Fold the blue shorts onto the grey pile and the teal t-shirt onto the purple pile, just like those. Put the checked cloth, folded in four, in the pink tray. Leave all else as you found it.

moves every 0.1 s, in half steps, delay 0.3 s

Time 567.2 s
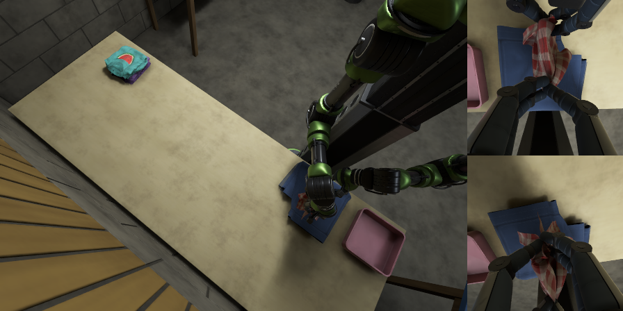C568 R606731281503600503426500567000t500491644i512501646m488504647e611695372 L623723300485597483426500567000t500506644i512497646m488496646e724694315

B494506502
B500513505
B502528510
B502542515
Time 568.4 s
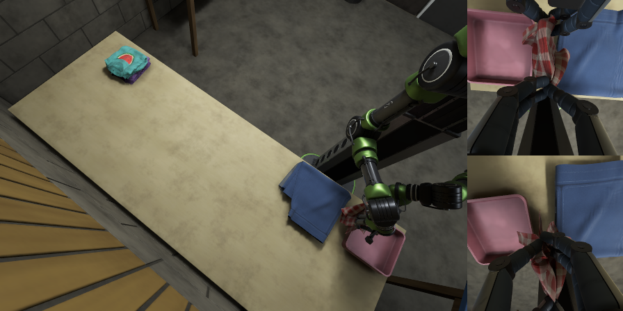C568 R652731263502600504420499560000t500491644i512501646m488504647e648695355 L668723283487598482419500559000t500506644i512497646m488496646e766694309

hold
R507498499
hold
hold
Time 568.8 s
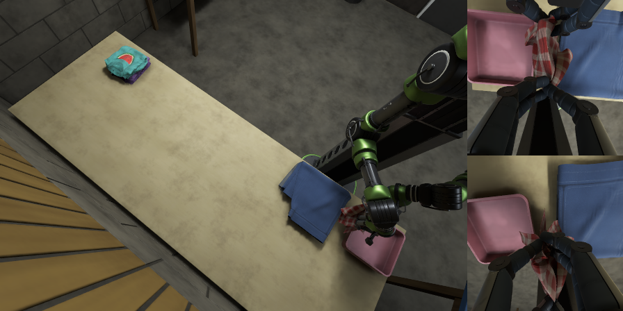C568 R650731263503600504420500560000t500491644i512501646m488504647e648695354 L666723284488598482419501559000t500506644i512497646m488496646e766694309

hold
hold
hold
hold
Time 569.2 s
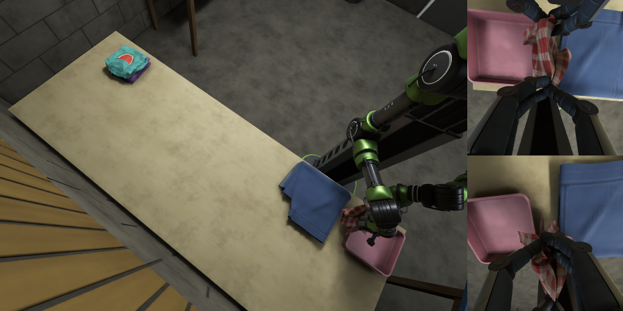C568 R652731263503600505420500560000t500491644i512501646m488504647e648696354 L667723283487598482419500559000t500506644i512497646m488496646e766694309

hold
R504506500 L504506500
R506512496 L506512496
R507522494 L508522493
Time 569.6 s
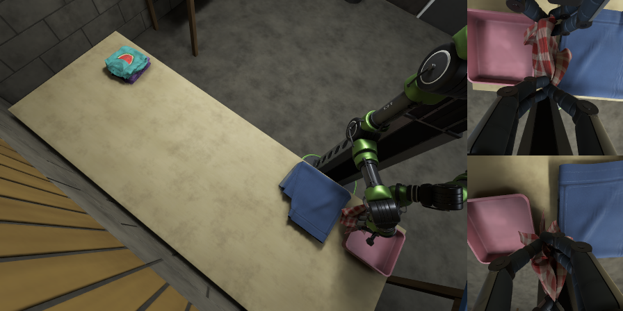C568 R651731263503600505420500560000t500491644i512501646m488504647e648696354 L667723284488598482419501559000t500506644i512497646m488496646e766694309

R509528491 L509528491
R509534491 L510534489
R510534489 L511536490
R510534489 L511536490
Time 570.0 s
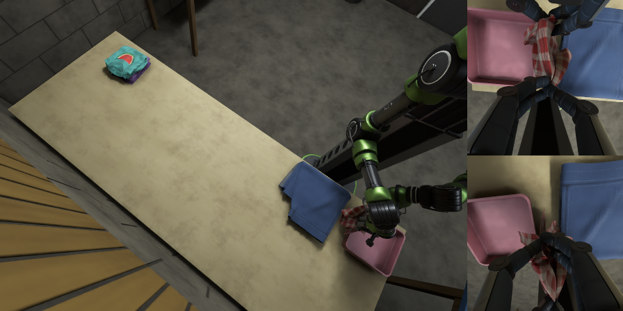C568 R652735262503600505420500560000t500491644i512501646m488504647e648696353 L668727282488598482419501559000t500506644i512497646m488496646e768693310

R512534488 L511534490
R517530488 L517530488
R520526485498502499500 L521526483
R526522483 L526522483
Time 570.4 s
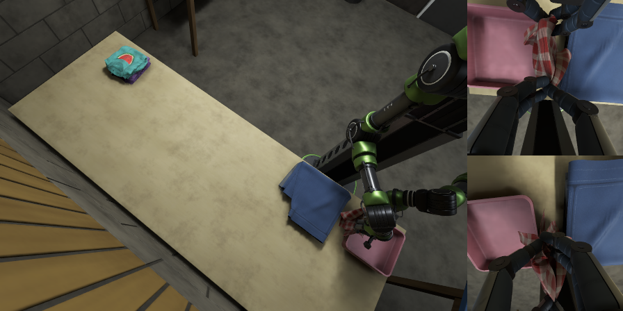C568 R654741260503600505420500559000t500491644i512501646m488504647e648696352 L670733280488598482419501559000t500506644i512497646m488496646e770693312

R526520481 L526520483
R528518482501500503500 L528520482498502499500
R526518483504500506500 L529520481
R526516483505500509500 L528518482
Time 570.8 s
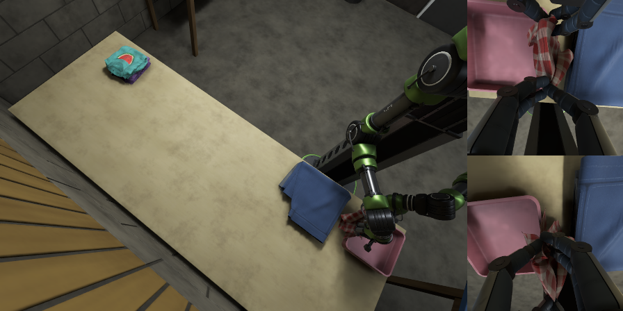C568 R657745257503600505420500560000t500491644i512501646m488504647e648696351 L673737277487598482419500559000t500506644i512497646m488496646e771692314

R524516482506500510500 L528518482
R526516483506500510500 L528518482
R526516483506500510500 L529520481
R525518485506500510500 L527518480
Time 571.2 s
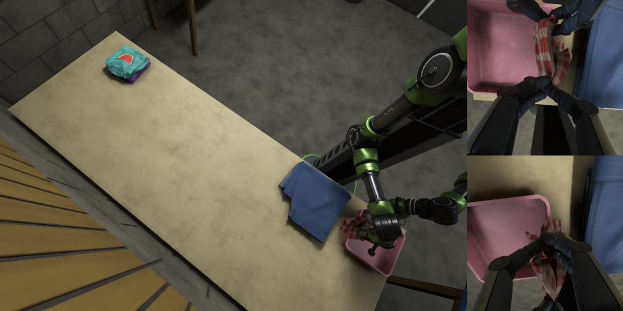C568 R662749253499600508420494560000t500491644i512501646m488504647e647696346 L678741273488598482420501560000t500506644i512497646m488496646e773691318

R524516482506500510500i500484491 L526518481
R525516485506500510500 L526520483
R523516484506500510500 L527522484
R521518488506500510500 L526522483
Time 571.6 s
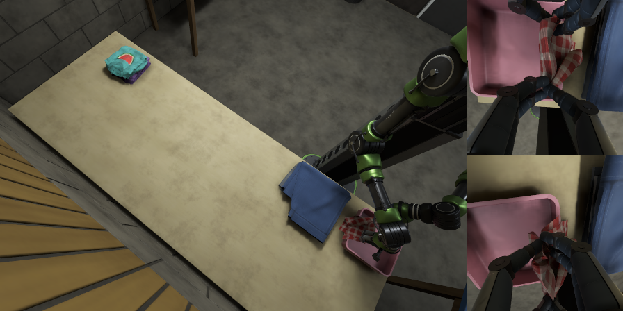C568 R666752250493599512421487560000t500491644i512501646m488504647e648695340 L683745270487598482420501560000t500506644i512497646m488496646e773690322

R519516487506500510500 L526524483
R519516489506500510500 L523526484
R519516489506500510500 L522526486
R518518491506500510500 L522526486
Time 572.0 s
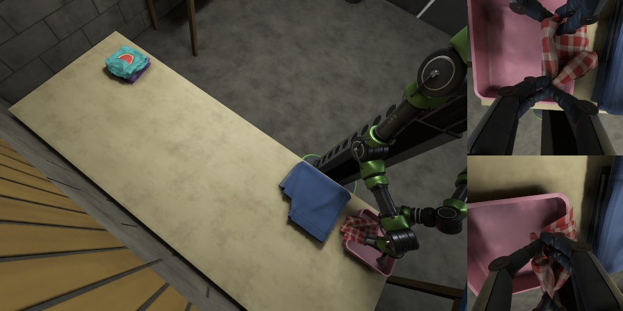C568 R670755247486598517422479559000t500491644i512501646m488504647e650695334 L688749266488598482420501560000t500506644i512497646m488496646e772690325

R516518490506500510500 L525526485
R516518490508500511500 L523526484
R516518490508500511500 L523526484
R516518490506500510500 L522526486
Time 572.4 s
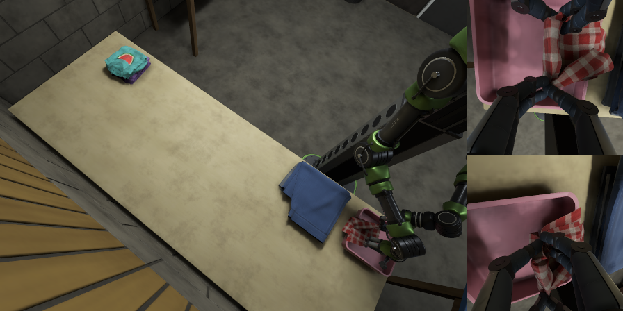C568 R673758245481596521423472558000t500491644i512501646m488504647e652693328 L692754263487598482420501560000t500506644i512497646m488496646e770690327

R518518491506500510500 L522528486
R517518488506500510500 L521528488
R518520491506500510500 L521528488
R516520490506500510500 L522528486
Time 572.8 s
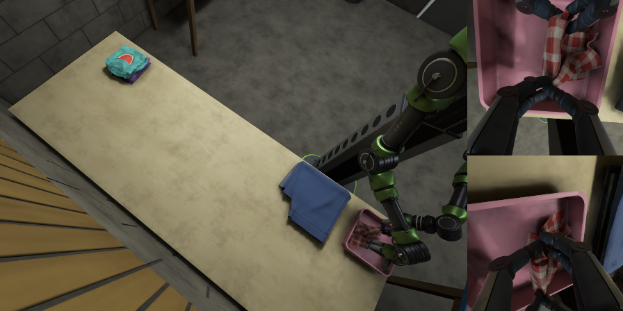C568 R676762243475593525425464556000t500491644i512501646m488504647e655692321 L696759260487598482420501560000t500506644i512497646m488496646e767690329

R516518490507500508500 L520528485
R512514493506500507500 L517522488
R511510494504500506500 L512516493
R505506498 L508508497
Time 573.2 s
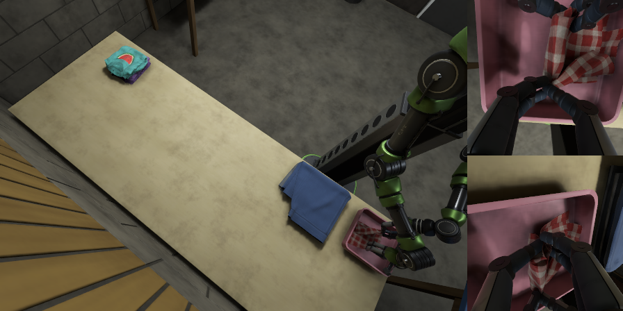C568 R679766241469590530428457554000t500491644i512501646m488504647e658689314 L700764257487598482420501560000t500506644i512497646m488496646e764690329

L502504501
hold
hold
hold
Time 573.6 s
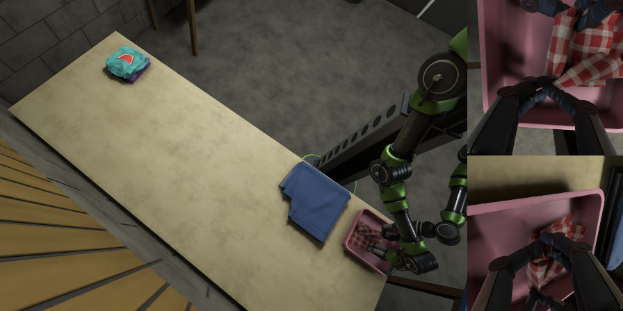C568 R680767240466589532429454553000t500491644i512501646m488504647e660687311 L701766256487598482420501560000t500506644i512497646m488496646e763691329

R503502499 L502502501
R505504498502500501500 L504504500
R509506495501500503500 L507508499
R512506493503500504500 L508510497503500499500
R515508492503500504500 L511514496
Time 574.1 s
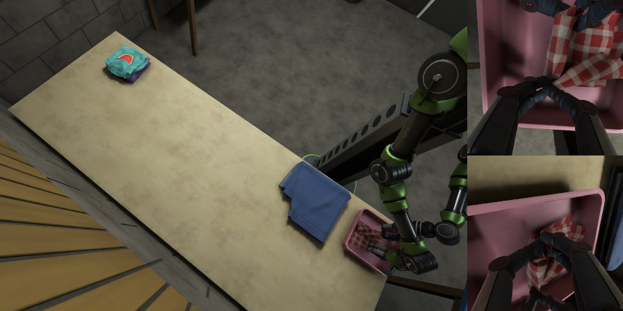C568 R680767240467589532429454554000t500491644i512501646m488504647e660687310 L701766256488598482420501560000t500506644i512497646m488496646e763691329

R515508492503500504500 L511514496
R512508493503500504500 L508512497
R507506494 L505508498
R504502497501500503500 L504504500
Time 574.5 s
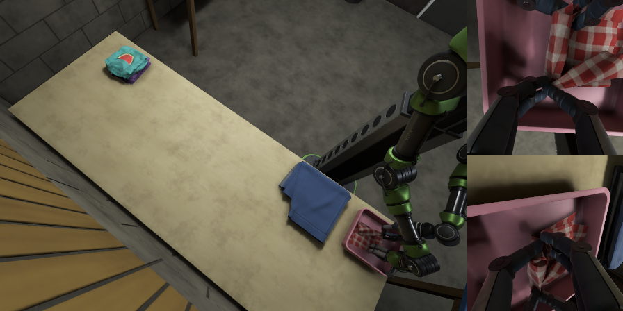C568 R682769238465587533430452553000t500491644i512501646m488504647e663684306 L703769255488598483420500560000t500506644i512497646m488496646e761691329

hold
hold
hold
R501498503498500499500
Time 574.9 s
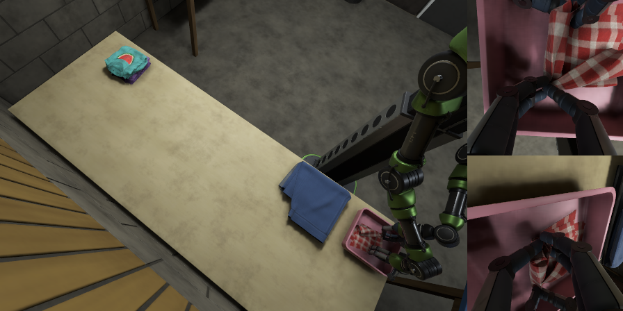C568 R684770237463586534431450552000t500491644i512501646m488504647e664682303 L704770255488598483420500560000t500506644i512497646m488496646e760691329

R502496501499500497500t500517491i500489493m500485492 Lt500483490i500513493m500513493
R502494501497500496500t500503497i500504498m500500497 L499498502t500495496i500501497m500501497
R502494501t500489501i500516501m500514500 Lt500508500i500490500m500490500
R502494501497500496500t500485502i500520501m500517500 L499496502t500511502i500487501m500488501
Rt500485503i500518502m500517501 Lt500513503i500487502m500488502
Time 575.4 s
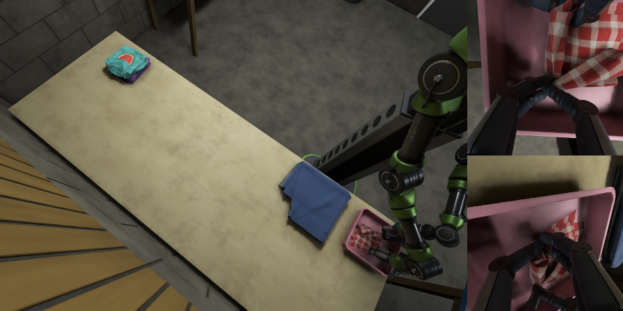C568 R684770237464587534431450552000t500491644i512502645m488505647e664683304 L704770255488598483420501560000t500506644i512497646m488496646e760691329

R502494501t500493501i500509501m500509500 Lt500507502i500493501m500494501
R502494501499500497500m500503500 Lt500502500i500498500m500498500
R502494501497500496500 L500498500
R500494500
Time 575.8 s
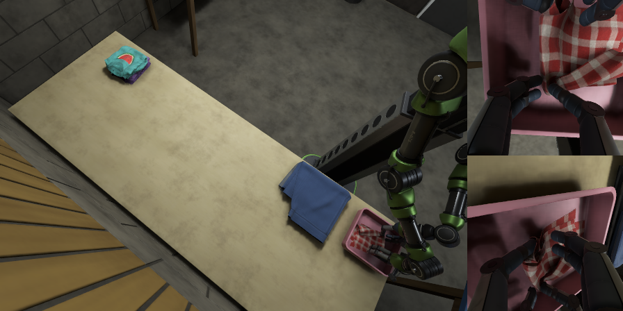C568 R684769237465588533430452553027t500477646i512521646m488521647e663683305 L704770255488598483420501560015t500517646i512484647m488485647e760691329

L499496502
hold
hold
hold
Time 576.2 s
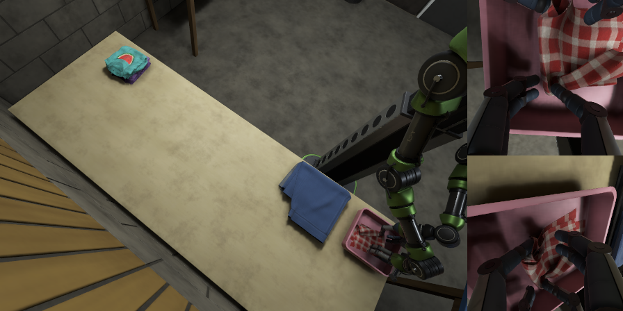C568 R685768236467589532429454553029t500476645i512522647m488523647e663684305 L704770254488598483420501560017t500517645i512484647m488484646e760691329

R502496501497500496500 L501496503
R503490499495500496500 L501492503
R503484499494500493500 L503488504
R504480497494500490500 L503484504
R504480495493500488500 L503482504
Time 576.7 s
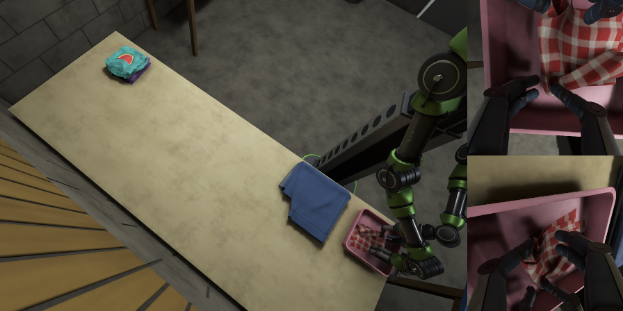C568 R685768236467589532429455554029t500476645i512522647m488522647e663684306 L704769255488598483420501560016t500517645i512484647m488484646e760691329

R504478495491500487500 L503480504
R504476495490500489500 L504480502
R504476497490500489500 L504480502497500501500
R504478495492500489500 L505480504
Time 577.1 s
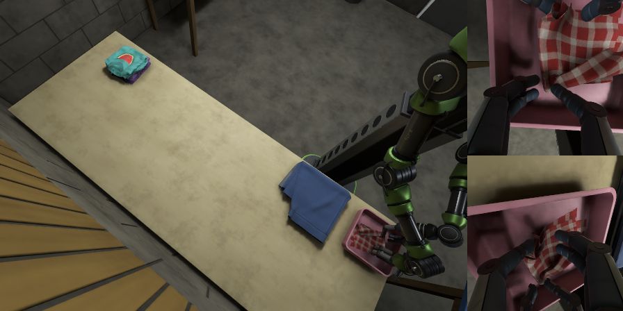C568 R686765235473592527426462555029t500476645i512522647m488522647e661686310 L705767255488598483420501560017t500517645i512484647m488484646e761691330

R504478495492500489500 L505480504
R504482497494500490500 L503484504
R503486499494500493500 L501488503
R501492498496500494500
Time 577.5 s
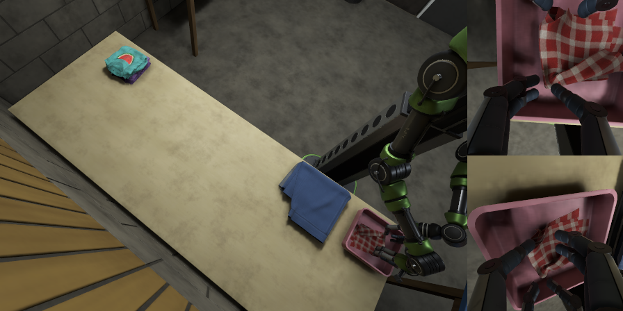C568 R687761234479595522424470557029t500476645i512522647m488522647e659688313 L706763255487598482420501560017t500517645i512484647m488484646e761690332

R500496500
hold
hold
R492494498498500499500t500505500i500495500m500495500 L496496503t500495500i500505500m500505500
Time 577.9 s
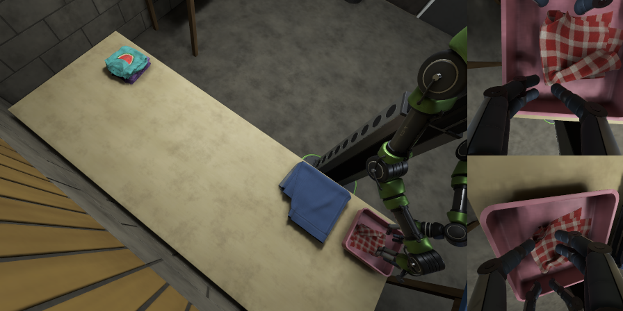C568 R688759233484597519422476558029t500476645i512522647m488522647e658689315 L706761255487598482420501560017t500517645i512484647m488484646e761690332

R481490493497500496500 L493492501
R467482486494500493500t500505500i500494500m500495500 L488488503503498499500t500495500i500505500
R454476480494500490500t500505500i500494500m500495500 L486486502504498497500t500495500i500505500m500505500
R449472476493500488500t500505500i500494500m500495500 L483484503505498498500t500495500i500505500m500505500
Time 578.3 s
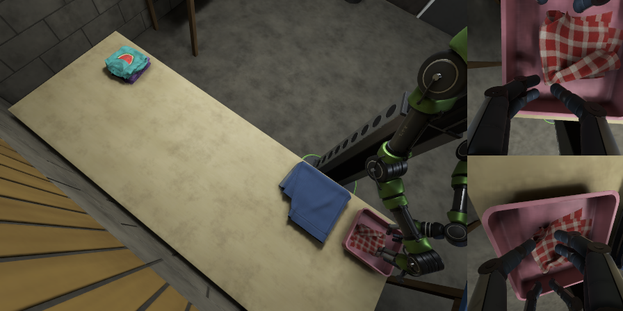C568 R686758232485597518422477558023t500480645i512519647m488519647e657689315 L706761255487598482420501560010t500514645i512487647m488487647e761690332

R448472475493500488500t500505500i500494500m500495500 L482484505505500498500t500495500i500505500m500505500
R446476479494498489500t500505500i500494500m500495500 L479486503505500498500t500495500i500505500m500505500
R445478485494496490500t500505500i500494500m500495500 L475488501504500497500t500497499i500503499m500503499
R442484492492494494500t500505500i500494500m500495500 L463492498506500496500t500490495i500509496m500508496
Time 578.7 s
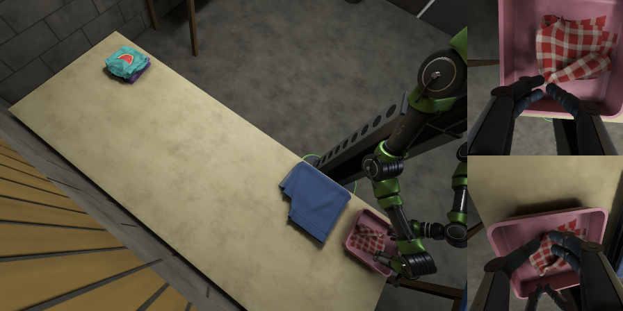C568 R678754228492599514421485559011t500485645i512513647m488514647e653690316 L703758255489598485419500559000t500508645i512492647m488492647e762691330

R440490501490492498500t500505500i500495500m500495500 L455498497507500494500t500482490i500515493m500514493
R438494506491490500500t500505500m500495500 L448500493507500494500t500481489i500515492m500515492
R438494506491490500500t500503499i500496499m500497499 L448500493507500494500t500489494i500509496m500509496
R438492506491490500500t500510495i500491496m500492496 L445500494507500494500t500496499i500504499m500504499
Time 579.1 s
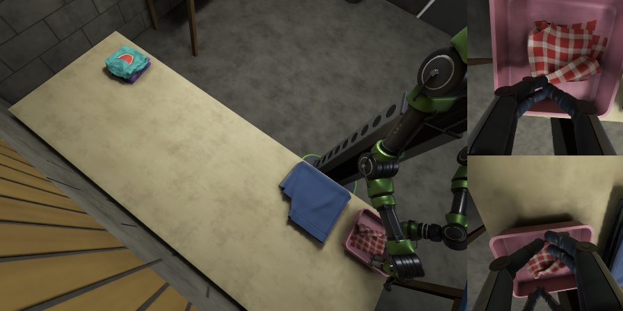C568 R668751226496599509418491557000t500491646i512506647m488508647e650690317 L697757255491599488419500559000t500503644i512497645m488497645e761692324

R438494509491490500500t500518490i500485492m500486493 L447500495509500495500t500502501i500499501m500499501
R438494509491490500500t500519490i500485492m500485493 L447500495509500495500
R438494509491490500500t500511494i500490495m500491496 L448500493509500495500
R438494506491490500500t500503498i500496498m500497499 L448500493507500494500
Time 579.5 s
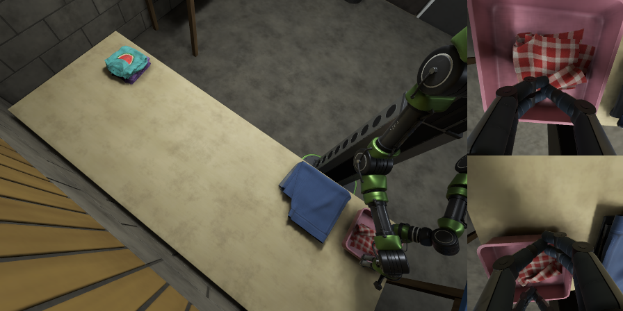C568 R657750227495600503415494552000t500497644i512502646m488503645e647692320 L688757254495600492419501559000t500503644i512496646m488496646e758694315

R439494507491490500500t500498501i500499500m500501501 L448500493507500494500
R448496507491492500500i500501500 L456500495506500496500
R460496505494494499500i500499500m500501500 L466500497505500498500
R479496503i500499500 L480500500
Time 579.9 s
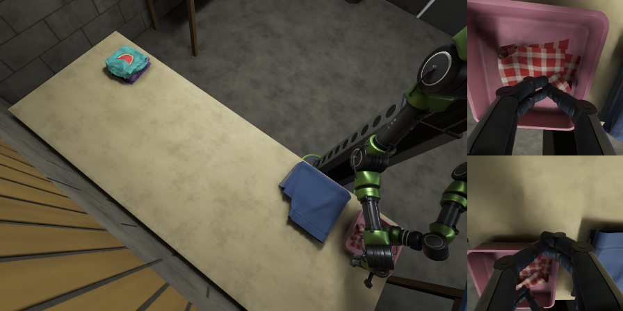C568 R646749227496600497412497547000t500496644i512503646m488503646e644692323 L679758253499600497419501559000t500504644i512496646m488496646e752696307

hold
R499498502i500499499
Lm500501500
Rm500499500
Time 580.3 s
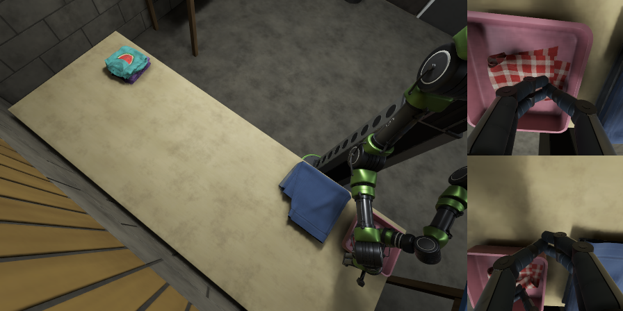C568 R641749228496600494411499545000t500495644i512503647m488504646e643692324 L674758252500600500419500559000t500504644i512496646m488496646e749696303

hold
L500504500
L501510498501500503500t500498499i500501499
L501516494504500506500m500501499
L500520491506500507500
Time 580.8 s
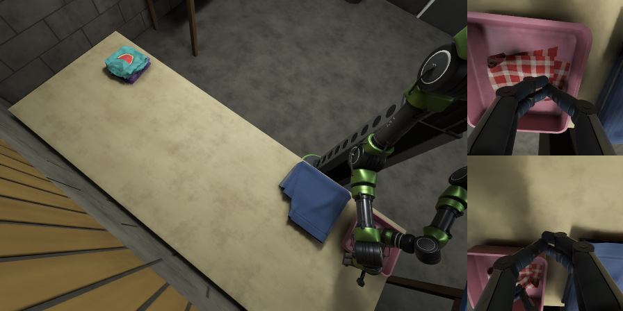C568 R641749228496600495411499545000t500496644i512504646m488504646e643692324 L674758252500600500419500559000t500504644i512496646m488496646e749696303

L499524488506500507500t500498500
L498526490506500507500
L500526491506500507500t500499500
L499526493505500509500
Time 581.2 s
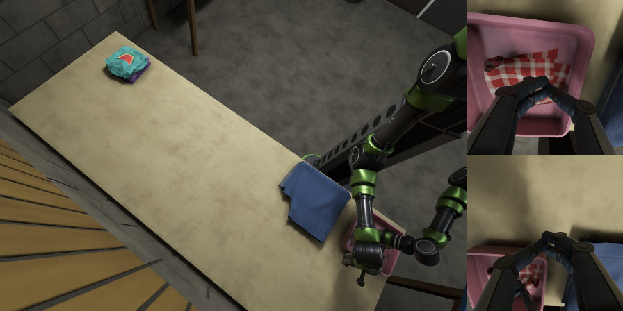C568 R641749228496600495411499545000t500496644i512504646m488504646e643692324 L674761251497600502420496559000t500504644i512496646m488496646e747696302

L501526494505500509500
L503526499504500506500
L506522507505500504500
L507518514503500504500
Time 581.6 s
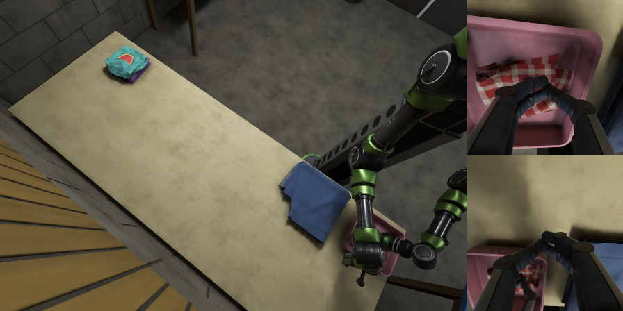C568 R641749228496600495411499545000t500496644i512504646m488504646e643692324 L673766249492600506420490559000t500504645i512496646m488496646e746696301

L509510519
L510504525
L511500527
L513498528
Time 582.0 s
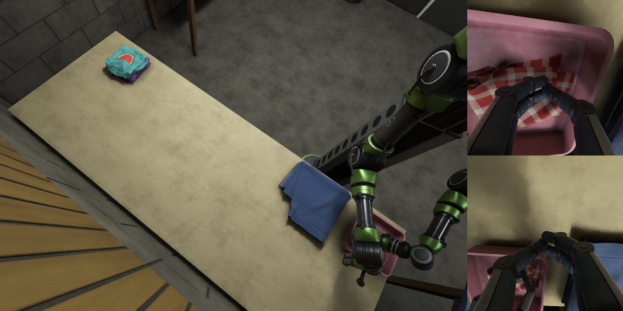C568 R641749228496600495411499545000t500496644i512504646m488504646e643692324 L674770250489599508420486559000t500504645i512496646m488496646e747696301

L513500528
L511498527t500491496i500508497m500508497
L511500529t500483490i500514493m500514493
L511498527t500480487i500517491m500517491
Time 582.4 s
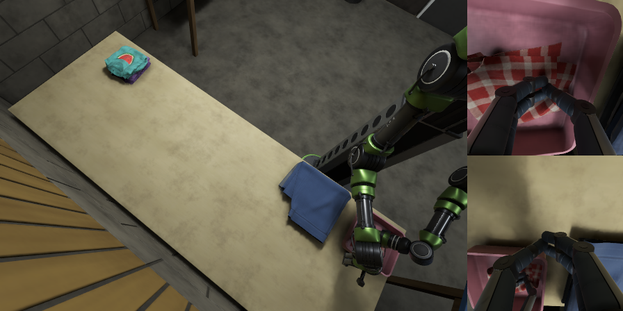C568 R641749228496600495411499545000t500496644i512504646m488504646e643692324 L676770254489599508420486559000t500504645i512496646m488496646e750696305

L513500528
L513500528t500482489
L513500528
L513498528
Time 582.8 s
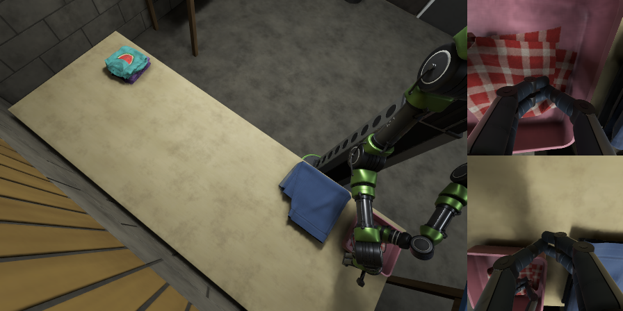C568 R641749228496600495411499545000t500496644i512504646m488504646e643692324 L678770259489599508420486559000t500500643i512498645m488498645e753695309

L513498528
L511498527
L510500525
L509500519
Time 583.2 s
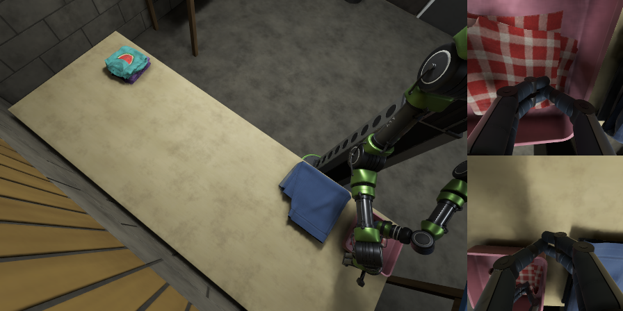C568 R641749228496600495411499545000t500496644i512504646m488504646e643692324 L680770264489599508420486559000t500500642i512498645m488498645e756695312

hold
hold
hold
L504500506
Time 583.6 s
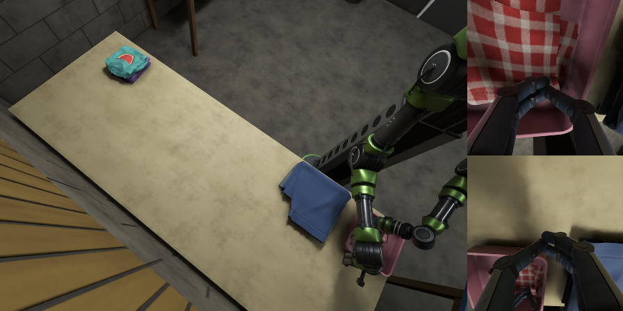C568 R641749228496600495411499545000t500496644i512504646m488504646e643692324 L682770267489599508420486559000t500500642i512498645m488498645e758694314

L506500510
L513500515
L517498519
Rt500501500i500498500 L519496520
L517492519
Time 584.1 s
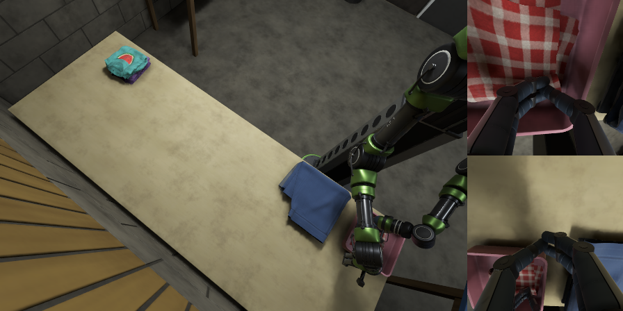C568 R641749228496600495411499545000t500496644i512504646m488504646e643692324 L683770269489599508420486559000t500500642i512498645m488498645e760694315

L515486516
Ri500498499 L513480510
L508476502
L509476495499500497500
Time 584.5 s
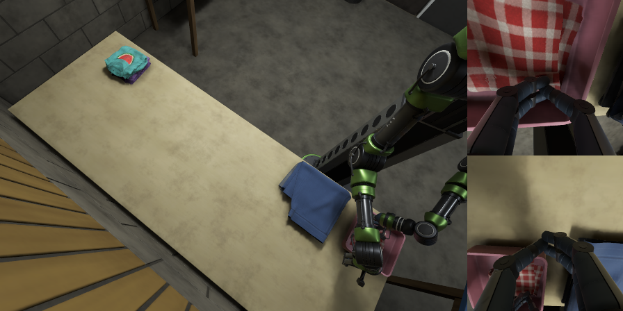C568 R641749228496600495411499545000t500496645i512503647m488504646e643692324 L686769272489599508420486559000t500500642i512498645m488498645e763693319

Ri500499499 L507476490
L508476488497500496500
L506476487t500485491i500513493m500513493
L506476487497500496500t500491495i500508496m500508496
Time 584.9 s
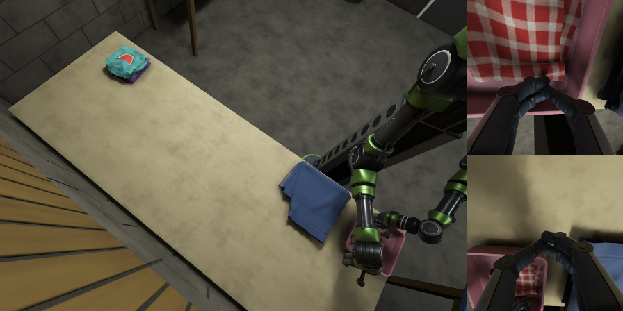C568 R641749228496600495411499545000t500496645i512503647m488504646e643692324 L687765272489599508420487559000t500500642i512498645m488498645e763693320

L506476487t500498499i500503499m500503499
L506476487497500496500t500503501i500498501m500498501
L506476487
L506476487497500496500t500502500
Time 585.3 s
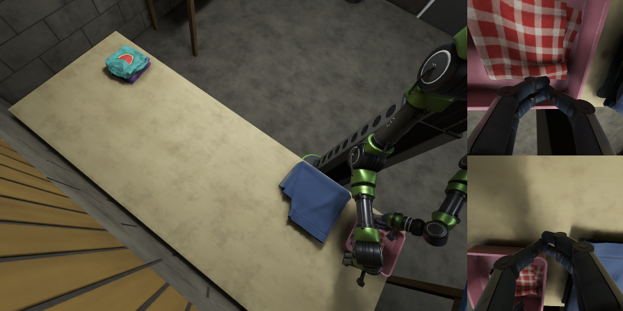C568 R641749228496600495411499545000t500496645i512504646m488504646e643692324 L689761269491599506420489559000t500501643i512498645m488498645e763693320

L506476487t500501500
L506476487497500496500
L505480489
L503484493
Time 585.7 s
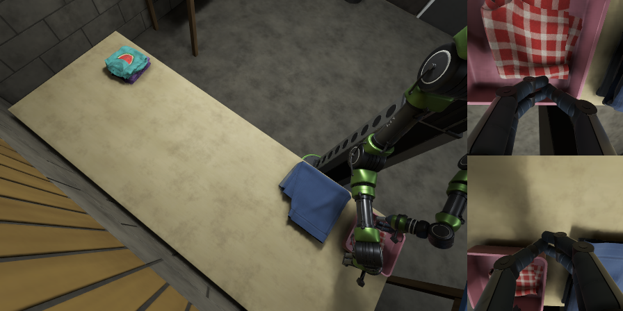C568 R641749228496600495411499545000t500496645i512504646m488504646e643692324 L690757267493600505420491559000t500504643i512496646m488496646e762693320

L502490496
hold
hold
hold
